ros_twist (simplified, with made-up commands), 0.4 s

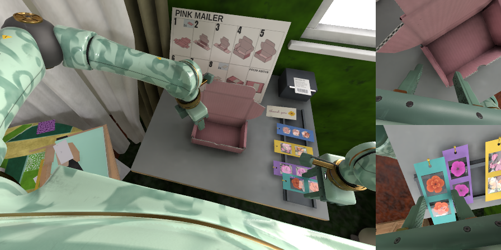R 281 -316 862, 1 -1 -100, 100 0 1, 50. L 410 57 892, 11 -17 -98, -70 -71 4, 60. Base. Camera 113 14 1377, 48 11 -87, 23 -97 0

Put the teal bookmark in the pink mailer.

right_twist: {linear: {x: 0.217, y: 0.147, z: 0.047}, angular: {x: -0.01, y: -0.07, z: 0.02}}
right_gripper: {position: 0.046}
left_twist: {linear: {x: 0.001, y: 0.003, z: -0.018}, angular: {x: -0.17, y: -0.15, z: -1.22}}
left_gripper: {position: 0.060}
cmd_vel: {linear: {x: 0.000, y: 0.000}, angular: {z: 0.000}}
